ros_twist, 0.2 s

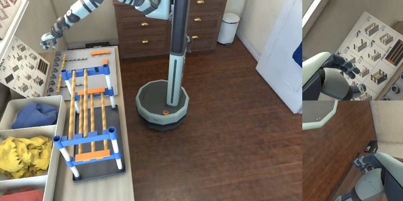R -96 -347 558, -15 -52 -84, 96 12 -25, 81, tips 13 -10 103, 18 89 104, 3 90 105, -11 90 102. L 555 584 1103, 17 5 -98, -95 -26 -18, 21, tips 13 -23 104, 20 -56 106, 5 -56 105, -8 -34 55. Base. Camera -304 1490 1854, 18 -65 -74, -96 -27 0

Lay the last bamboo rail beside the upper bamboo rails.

right_twist: {linear: {x: 0.000, y: 0.000, z: 0.000}, angular: {x: 0.00, y: 0.00, z: 0.00}}
right_gripper: {position: 0.081}
right_thumb: {thumb_x: 0.000, thumb_y: 0.000, thumb_z: 0.000}
right_index: {index_x: 0.000, index_y: 0.000, index_z: 0.000}
right_middle: {middle_x: 0.000, middle_y: 0.000, middle_z: 0.000}
right_ring: {ring_x: 0.000, ring_y: 0.000, ring_z: 0.000}
left_twist: {linear: {x: 0.053, y: -0.078, z: -0.203}, angular: {x: 0.05, y: -0.16, z: 0.14}}
left_gripper: {position: 0.022}
left_thumb: {thumb_x: 0.000, thumb_y: -0.003, thumb_z: 0.006}
left_index: {index_x: 0.000, index_y: 0.000, index_z: 0.000}
left_middle: {middle_x: 0.000, middle_y: 0.000, middle_z: 0.000}
left_ring: {ring_x: 0.000, ring_y: 0.000, ring_z: 0.000}
cmd_vel: {linear: {x: 0.000, y: 0.000}, angular: {z: 0.00}}
